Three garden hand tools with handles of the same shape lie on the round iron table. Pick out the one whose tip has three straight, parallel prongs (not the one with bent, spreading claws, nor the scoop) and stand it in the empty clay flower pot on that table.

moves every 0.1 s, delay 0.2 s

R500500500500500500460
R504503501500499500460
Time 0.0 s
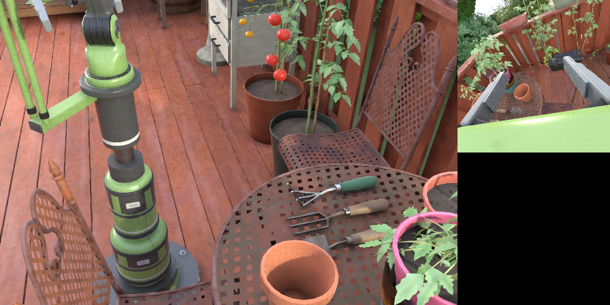C537 R441559426543524413410512458104

R510508502500497501460
R519516503500494502465
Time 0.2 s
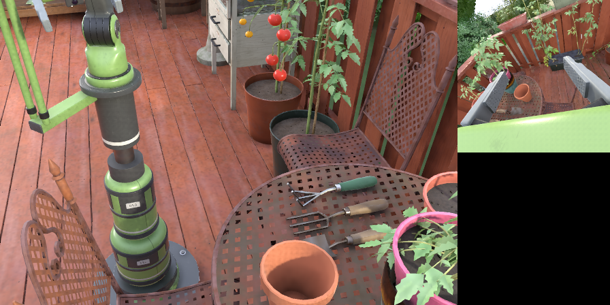C537 R442559426544524414410512458091

R527522504500491503500
R534529505501489503500
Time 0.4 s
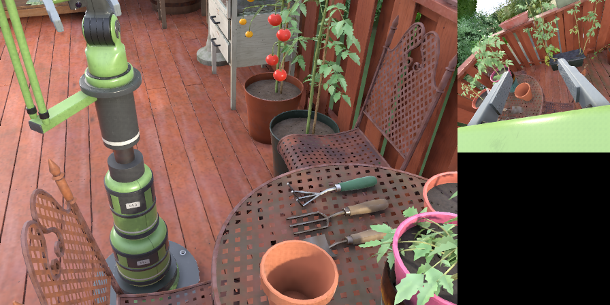C537 R445562427547525415412511454070

R539534506501488503500
R541537507501487504500
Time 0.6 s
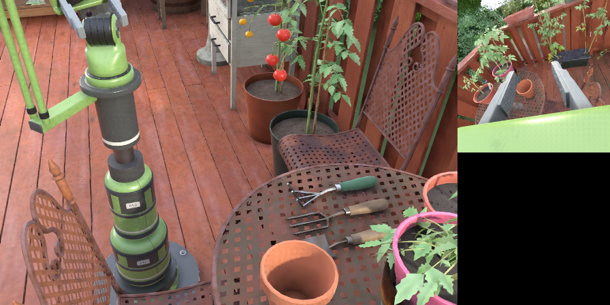C537 R452568427553526419415509448062

R541538507500486504500
R541540507500486504500
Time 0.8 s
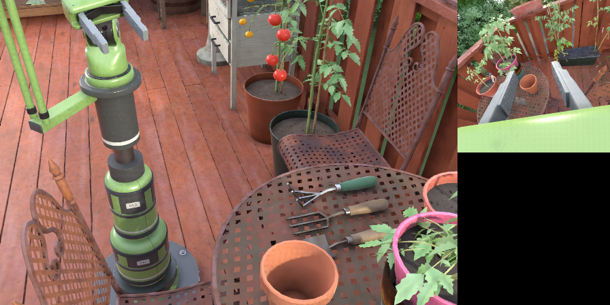C537 R460575429559528424420507441062

R540540508501487504500
R540540508501487504500
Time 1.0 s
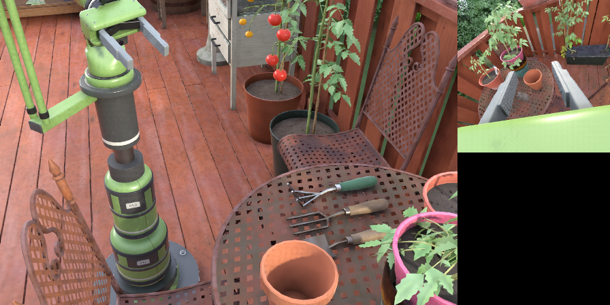C537 R469584430565530430426505433062

R540541507500487503500
R539541507500488503500
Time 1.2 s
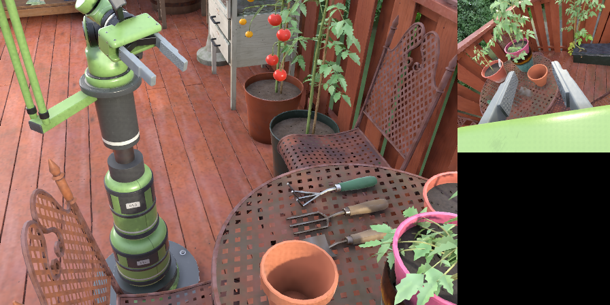C537 R477592432570532437432503426062

R538541507501488504500
R537541507501487504500
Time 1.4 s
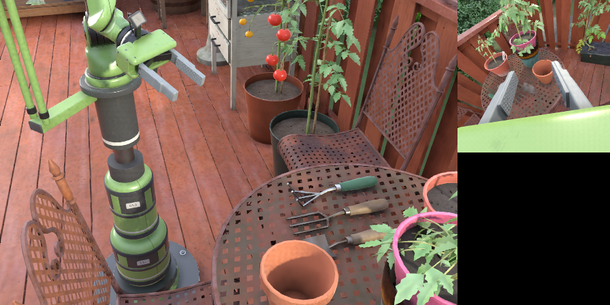C537 R485601433575534443439502421062

R536542508501487503500
R536543508501487503500
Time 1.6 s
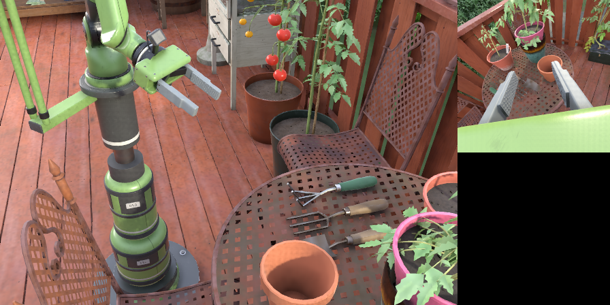C537 R493609435579537450447500416062

R536543508500487504500
R535543507500487504500
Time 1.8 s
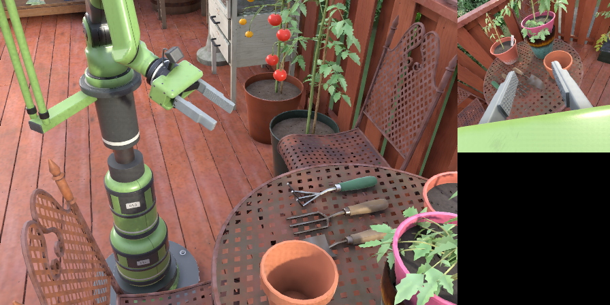C537 R503621437583539460457500410062

R534542507501488504500
R533543508501487504500
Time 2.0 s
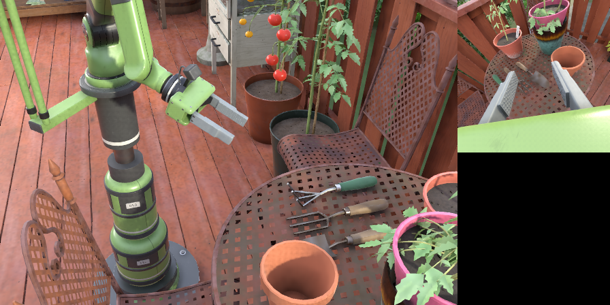C537 R510630438585541468465498406062

R532544508501487504500
R532545508501487504500
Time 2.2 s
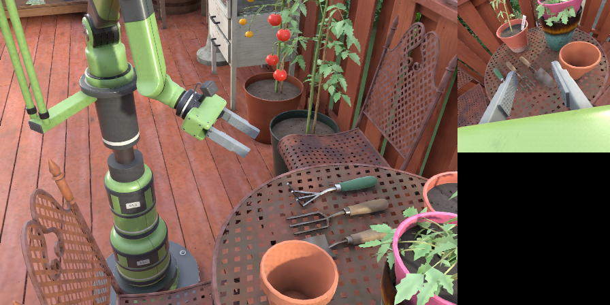C537 R516636440586544474472498404062

R531544509500486504500
R531545509500485504500
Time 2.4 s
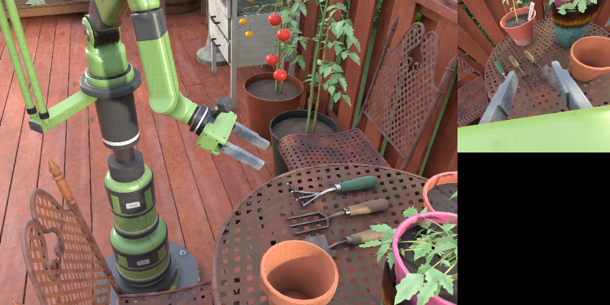C537 R524648442587547485484498401062

R529546508501485504500
R528545509501485505500
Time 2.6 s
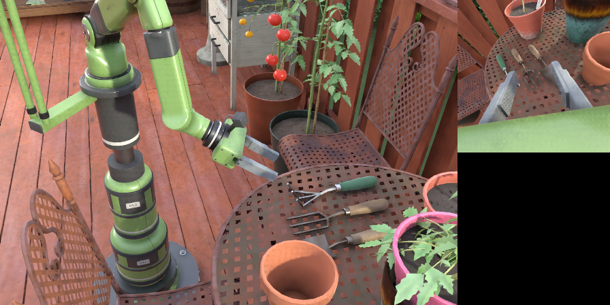C537 R529655443587549492492498400062

R527546509501485505500
R523542509500485505500
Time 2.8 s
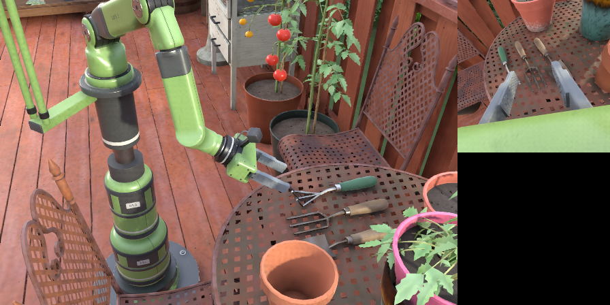C537 R535665445586552502504498400062

R517536507500487504500
R513527505500490503500
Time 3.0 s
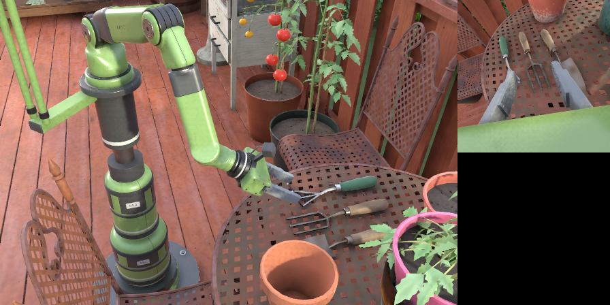C537 R541676447582555514517499402062

R509518504500492502500
R505510503500495501500
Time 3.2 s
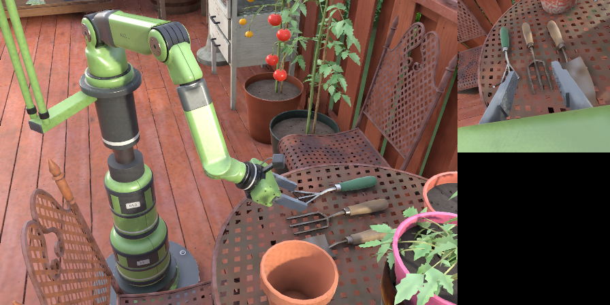C537 R543681448580556519523500403062

hold
hold
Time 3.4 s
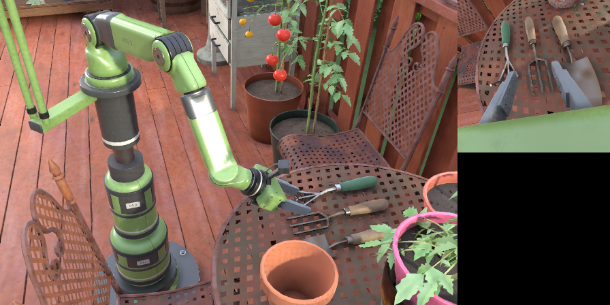C537 R545683449579557522527500404062

hold
hold
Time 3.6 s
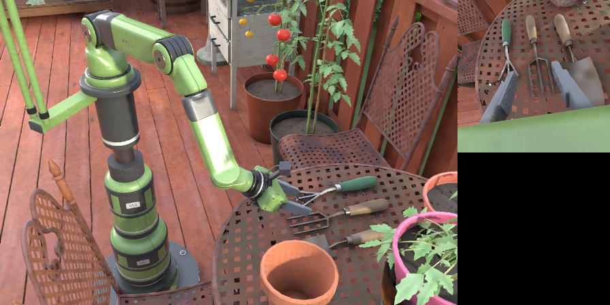C537 R545683449579557522527500404062

R505508500500501501460
R511515500500501501460
R514520501500501500460
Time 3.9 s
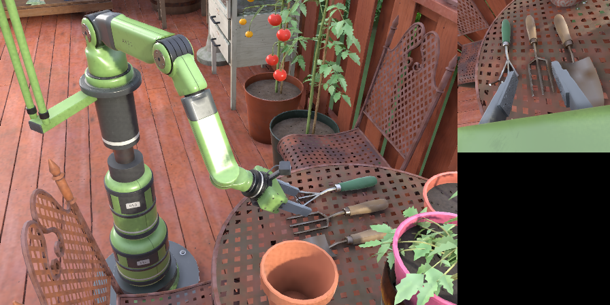C537 R545684449579557522527500404062

R513521501500501500460
R513522502500501500466
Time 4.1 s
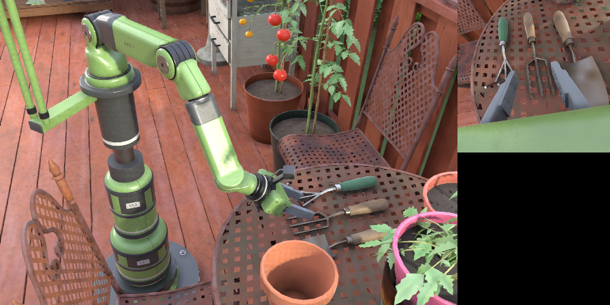C537 R548688449579558521526500403049

R513521502
R511520503
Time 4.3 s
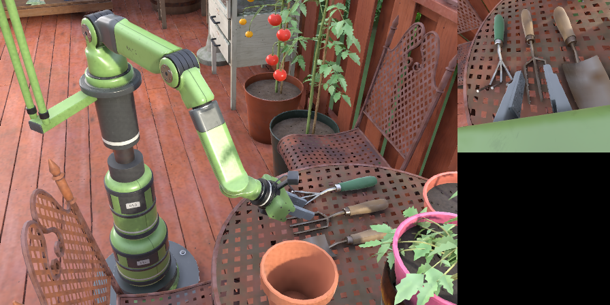C537 R552694450579558521525500403015

R510518503
R508514502
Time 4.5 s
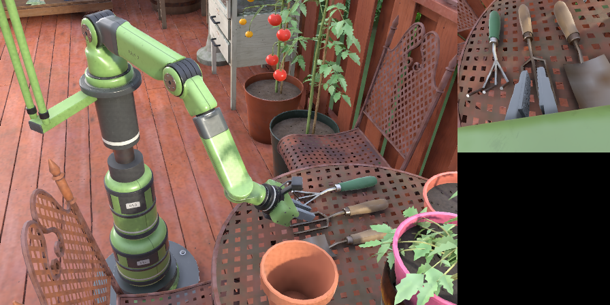C537 R553697450579558521525500403015

R505509501
R502505500
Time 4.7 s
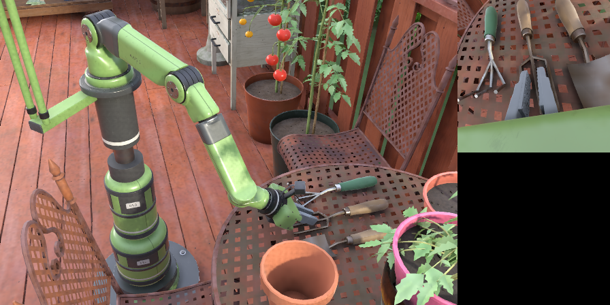C537 R555700451579558521526500403015

R501502500
R500502500500500500486
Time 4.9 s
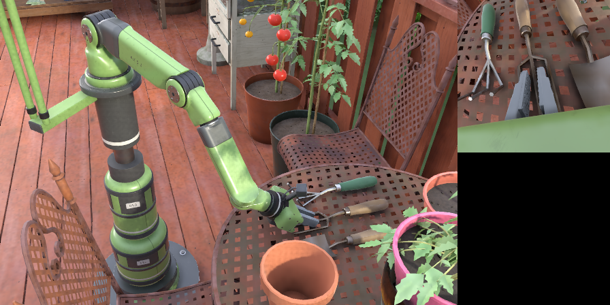C537 R556701451579557521525500403014

hold
R500503500
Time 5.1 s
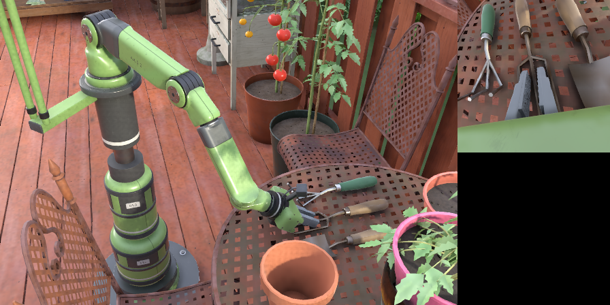C537 R556701451579557521525500403014

hold
hold
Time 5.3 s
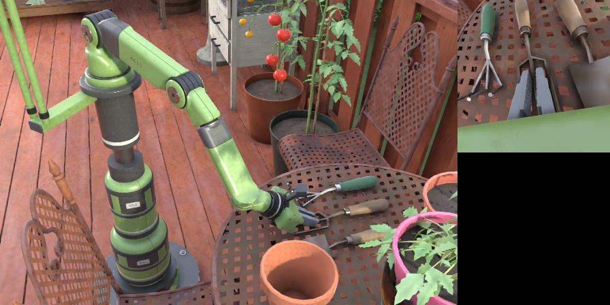C537 R556701451579557521526500403006

hold
hold
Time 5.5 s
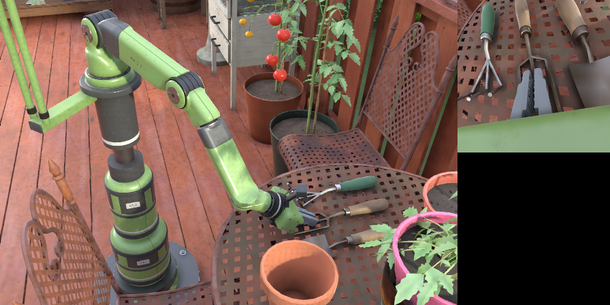C537 R556701451579557521526500403005

hold
R500494500
R500484500
R501470500
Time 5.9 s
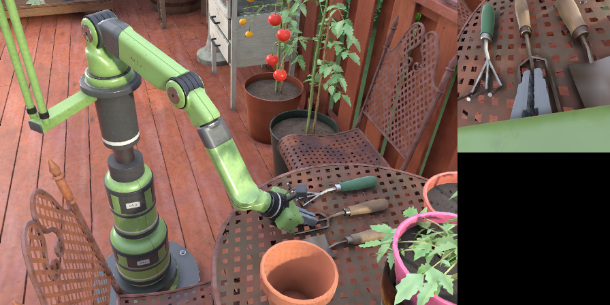C537 R556701451579557521526500403005

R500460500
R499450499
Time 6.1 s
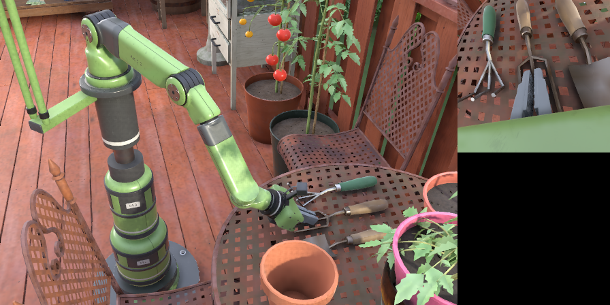C537 R556697451579558521525500403005

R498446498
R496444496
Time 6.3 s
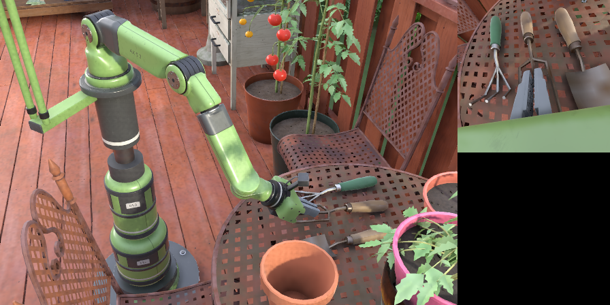C537 R556688451579558520525500403006

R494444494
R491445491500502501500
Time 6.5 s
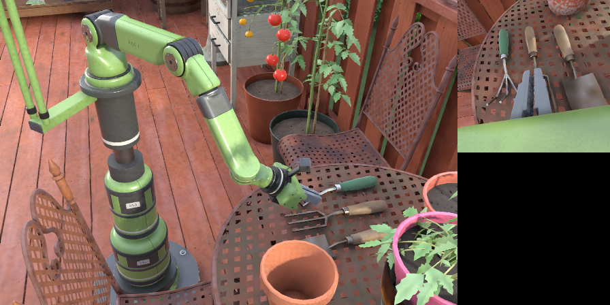C537 R555677450579558520525500403000

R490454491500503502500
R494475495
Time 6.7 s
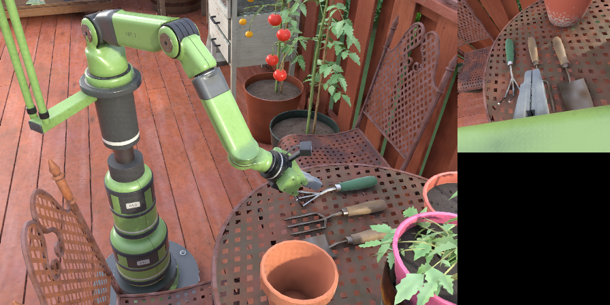C537 R553662448579558520524500403000

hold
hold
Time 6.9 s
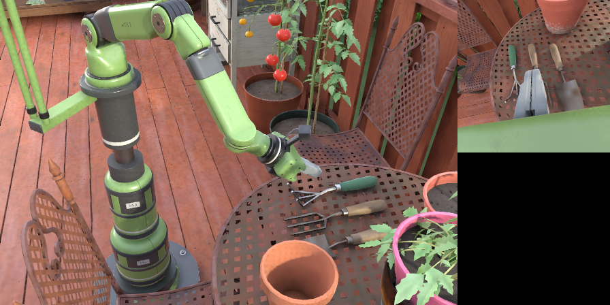C537 R552655447579559518522500403000

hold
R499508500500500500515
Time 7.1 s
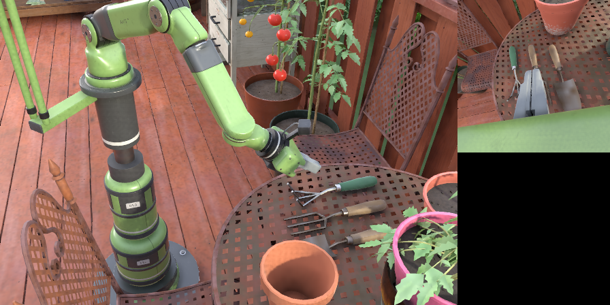C537 R552656447579559518522500403000

R497517501
R496528501
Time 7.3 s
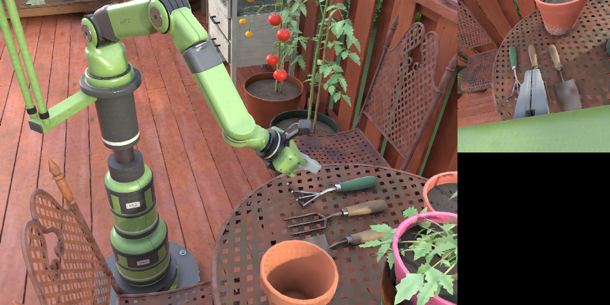C537 R552656447579559518523500403000

R496535501
R496543502500499499500
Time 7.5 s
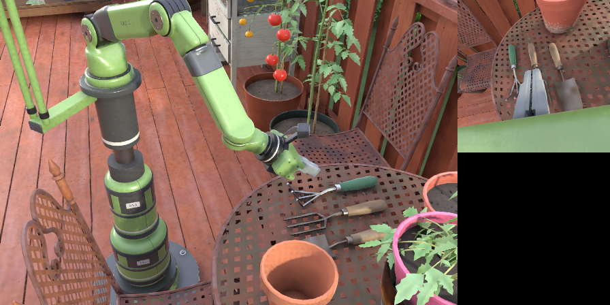C537 R551660447579559518523500403011

R496547502500498499500
R498550503500498499500
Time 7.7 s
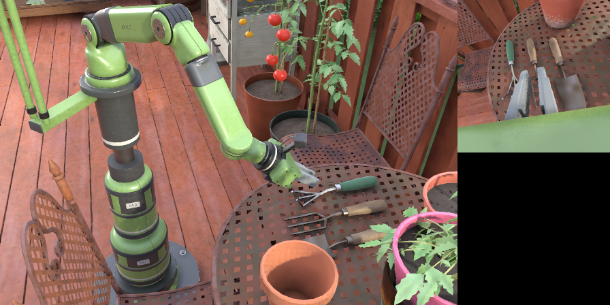C537 R550668447579559519523500403015

R502550504
R506545504500499499500
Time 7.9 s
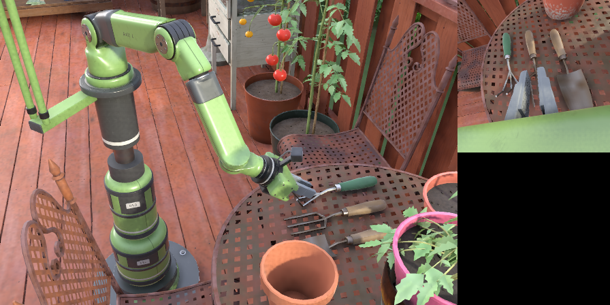C537 R549681448579558520525500403015

R508537503
R508529503
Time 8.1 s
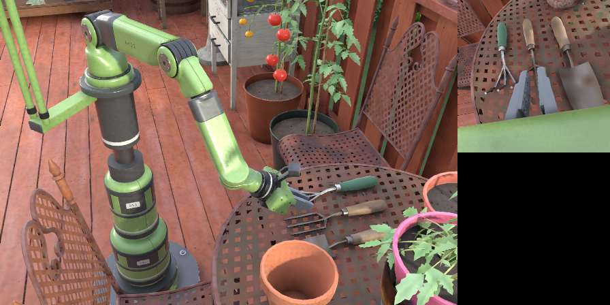C537 R551691449579558521526500403015

R508520503
R506514502
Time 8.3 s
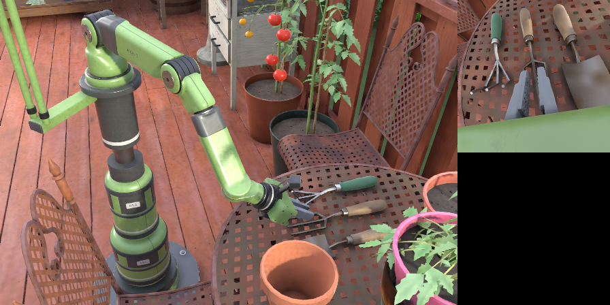C537 R552696449579557521526500403015

R505509501
R503505500
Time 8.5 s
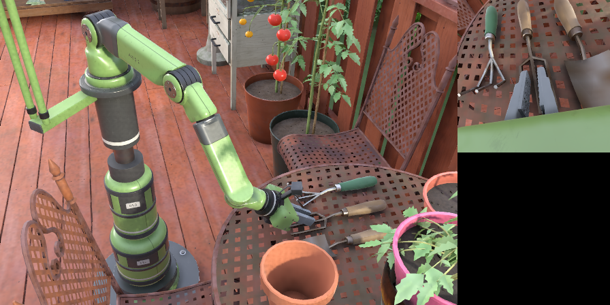C537 R553700450579557521526500403015

R501503500500500500493
R501504501500500500485
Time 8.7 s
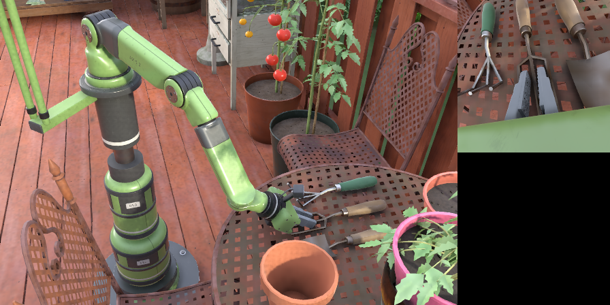C537 R554701450579557521526500403015

hold
R500503500
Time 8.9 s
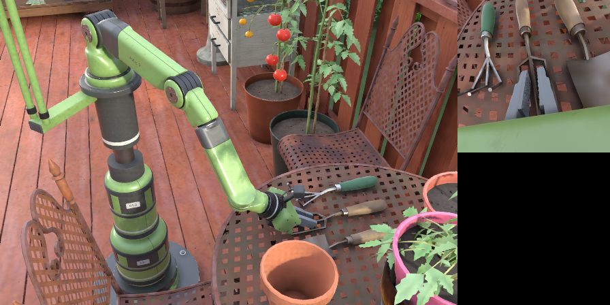C537 R554701450579557521526500403006

hold
hold
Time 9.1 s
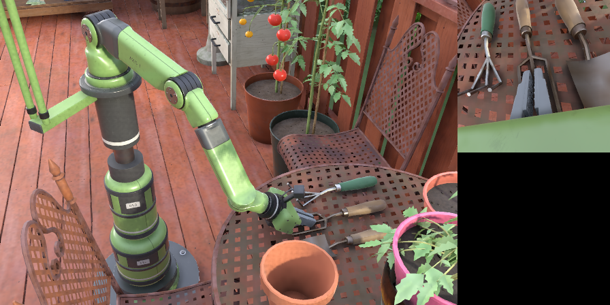C537 R554701450579557521526500403005

hold
hold
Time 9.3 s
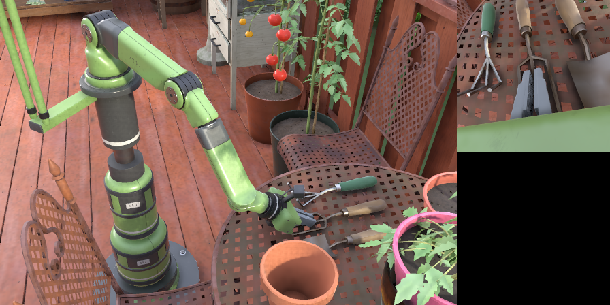C537 R554701450579557521526500403005

R500495500
R500485500
R500470499
R499461499
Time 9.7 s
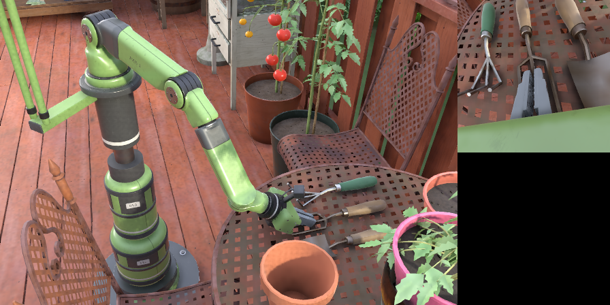C537 R554700450579557521526500403005

R499452499
R498446498
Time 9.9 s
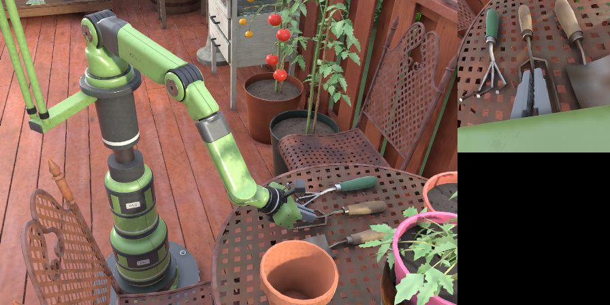C537 R554693450579558521526500403005

R496443496
R495444494500500500500
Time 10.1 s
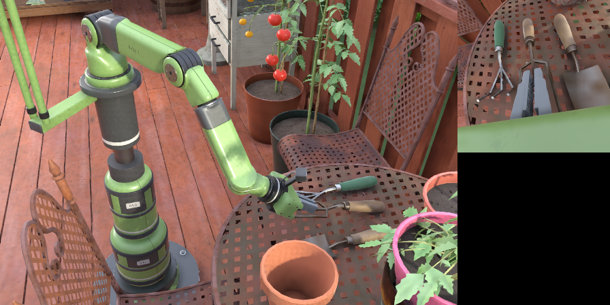C537 R554683450579558521526500403005

R492445492500502500500
R490444489500503501500
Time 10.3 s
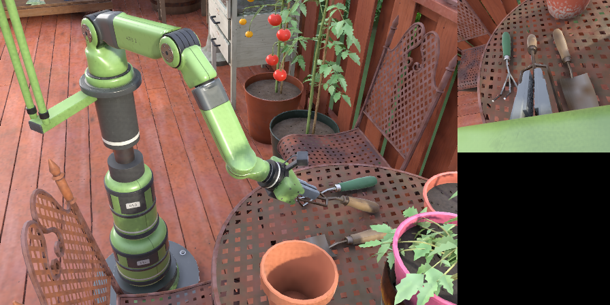C537 R552669448579558521525500403005

R485447486501505502500
R482450483501508503500
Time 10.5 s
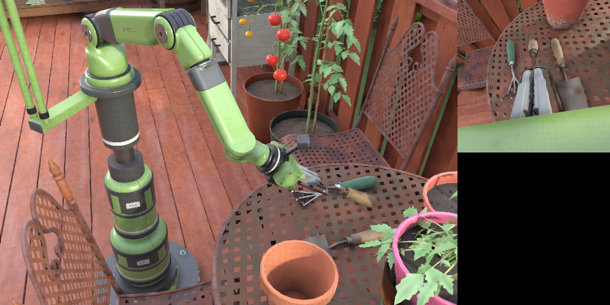C537 R551660447579559519524500403005

R477454479500509503500
R474457475500510504500
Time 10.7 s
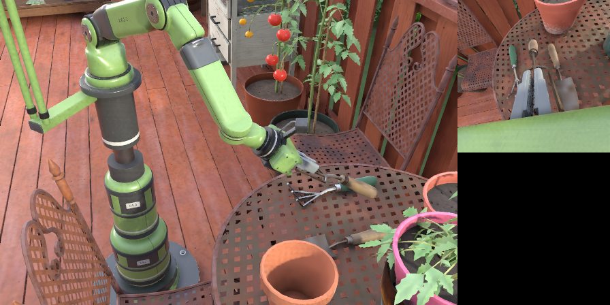C537 R546646443578561515518501402005

R469462470500510504500
R467468468500510504500
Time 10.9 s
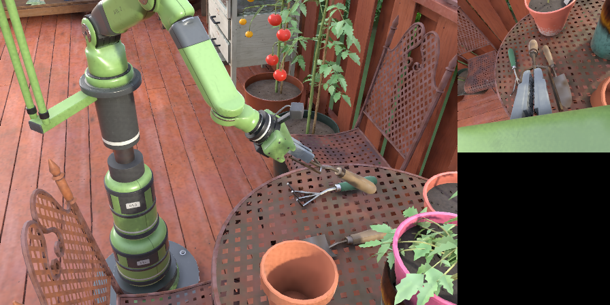C537 R542639439577563511513501401005

R463473464500510504500
R462478462500510505500
